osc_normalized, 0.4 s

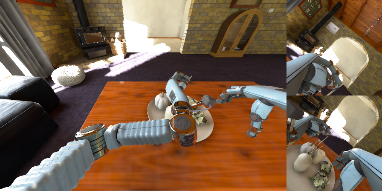R 518 -300 283, 0 0 -100, 100 0 0, 108, tips 16 23 126, 25 155 127, 7 155 127, -11 156 122, -28 156 103. L 687 -194 312, 50 -86 -9, -86 -49 -16, 0, tips 15 -88 123, 25 -93 126, 5 -94 126, -10 -65 58, -22 -62 51. Camera 311 0 526, 78 0 -63, 0 -100 0

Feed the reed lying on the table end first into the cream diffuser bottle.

[0.000, 0.000, 0.000, 0.000, 0.000, 0.000, -1.00, 0.000, 0.000, 0.000, 0.000, 0.000, 0.000, 0.000, 0.000, 0.000, 0.000, 0.000, 0.000, 0.000, 0.000, 0.000, 0.021, 0.037, -0.214, 0.000, 0.000, 0.000, 1.00, 0.000, 0.000, 0.000, 0.000, 0.000, 0.000, 0.000, 0.000, 0.000, 0.000, 0.000, 0.000, 0.000, 0.000, 0.000]
